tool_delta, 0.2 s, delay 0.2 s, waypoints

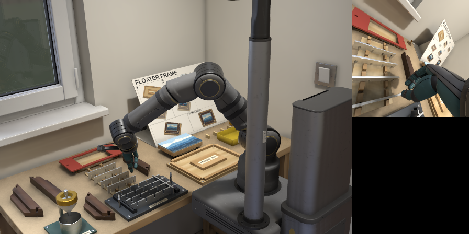R -177 684 1281, 4 100 3, 13 -3 99, 13, tips 12 27 105, 18 52 105, 4 52 106. Base. Camera 749, -1 36 93, 100 4 0

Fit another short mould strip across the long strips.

R584529498498506436501t500500500i500500500m500500500 B500500499
